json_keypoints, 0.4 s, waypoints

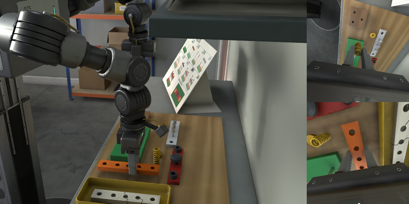R 567 -231 46, 0 0 -100, 19 -98 0, 34. L 471 53 218, 0 0 -100, 98 18 0, 19. Base. Camera 873 -951 588, -30 87 -40, 94 33 1
{"right": {"points": [567.1, -231.3, 166.1, 562.0, -204.7, 46.2, 571.9, -257.4, 46.0]}, "left": {"points": [471.2, 52.7, 338.0, 490.7, 56.5, 218.0, 452.2, 49.4, 217.9]}, "base": [0.0, 0.0, 0.000]}

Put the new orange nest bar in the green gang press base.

{"right": {"points": [560.4, -217.4, 266.3, 559.6, -195.0, 146.2, 561.1, -240.7, 146.4]}, "left": {"points": [470.8, 52.9, 338.2, 488.7, 56.3, 218.3, 453.5, 49.9, 218.2]}, "base": [0.2, 0.0, 0.000]}
